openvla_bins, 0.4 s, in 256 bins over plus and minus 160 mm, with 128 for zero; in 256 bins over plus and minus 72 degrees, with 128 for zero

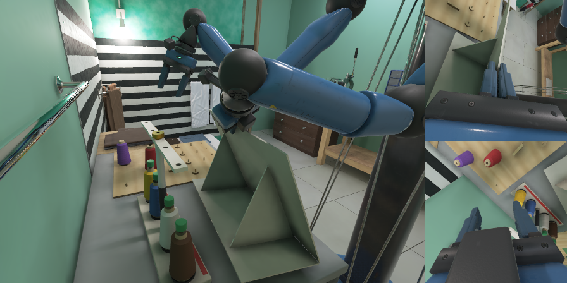R -145 -179 730, -40 87 29, 89 44 -8, 60. L 53 -40 547, 3 29 96, 81 -56 14, 7. Base. Camera 443, 2 -93 -36

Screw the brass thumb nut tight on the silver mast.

128 128 128 128 128 128 163 110 143 126 128 128 128 0 128 128 128
